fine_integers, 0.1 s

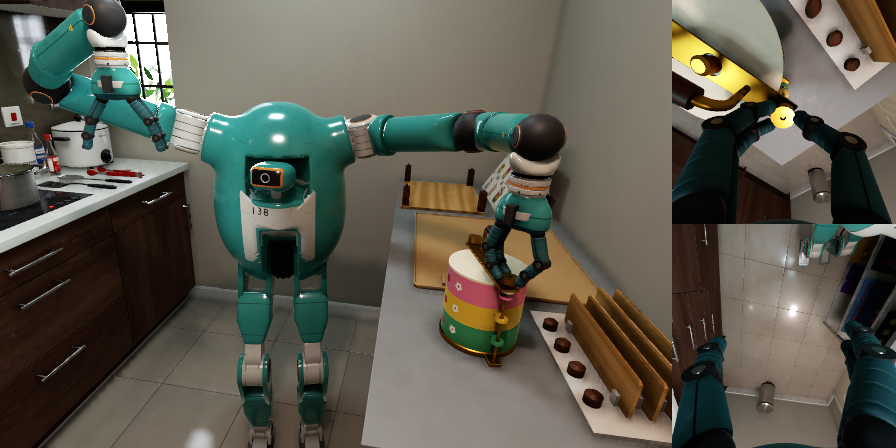R 289 -301 357, 0 0 -100, 0 100 0, 126, tips 0 -75 146, 12 74 147, -12 74 147. L 567 424 190, 0 0 -100, 87 48 1, 18, tips 0 18 145, 12 -16 146, -12 -17 146. Base. Camera 1173 67 519, -93 8 -36, 7 100 3
28901,-30070,35651,-9,-31387,50,12610,0,-7489,14559,1152,7363,14674,-1151,7363,14674,56742,42399,18975,15937,27047,83,1785,0,1839,14525,1152,-1635,14562,-1151,-1676,14602,0,0,0

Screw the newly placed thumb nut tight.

28846,-30089,35649,-9,-31393,49,12610,0,-7487,14559,1151,7360,14675,-1151,7360,14675,56508,42397,18976,15247,27498,-31,397,0,1739,14525,1152,-1635,14662,-1151,-1576,14602,-1,1,0
